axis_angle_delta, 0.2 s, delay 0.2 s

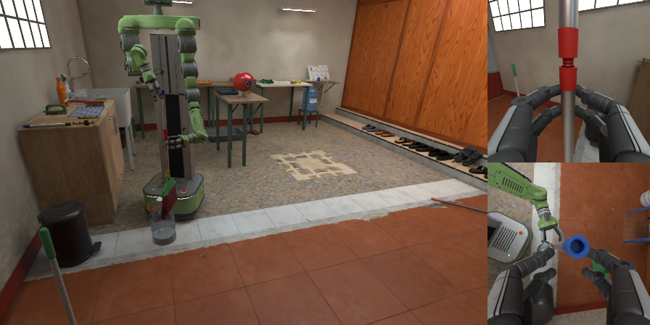R 510 147 1068, 5 36 -93, 87 45 22, 42, tips 18 -29 146, 18 29 146, -18 28 146, -18 -29 147. L 497 161 785, 71 -71 0, -71 -71 0, 13, tips 18 13 146, 18 -16 145, -18 -15 146, -18 14 146. Base. Camera 2040 807 1347, -92 -9 -39, -11 99 2

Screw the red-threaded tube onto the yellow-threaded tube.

right position: 0.4 0.2 2.9; rotation: -0.82 -0.01 0.58 22.7; gripper: 4.2; index: 0.0 0.0 0.0; middle: 0.0 0.0 0.0; ring: 0.0 0.0 0.0
left position: 0.0 0.0 0.1; rotation: 0.48 -0.74 -0.48 0.1; gripper: 0.0; thumb: 0.0 -2.5 -1.3; index: 0.0 3.5 -2.0; middle: 0.0 3.6 -2.1; ring: 0.0 -3.4 -1.9
base: 0.0 0.0 0.0
